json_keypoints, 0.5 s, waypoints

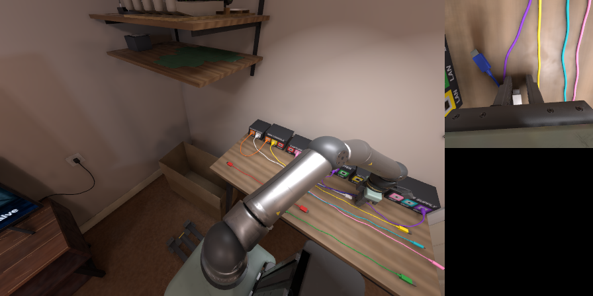R -325 -569 13, -8 -1 -100, -7 100 0, 24. Base. Camera -17 86 684, 44 -56 -70, -79 -61 0
{"arm": {"points": [-316.1, -567.7, 133.0, -323.7, -590.8, 13.4, -326.7, -546.4, 13.4]}, "base": [0.0, 0.0, 0.000]}

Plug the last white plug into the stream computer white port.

{"arm": {"points": [-300.6, -576.7, 133.0, -309.0, -602.0, 13.4, -312.3, -553.0, 13.4]}, "base": [-0.4, 0.0, 0.000]}
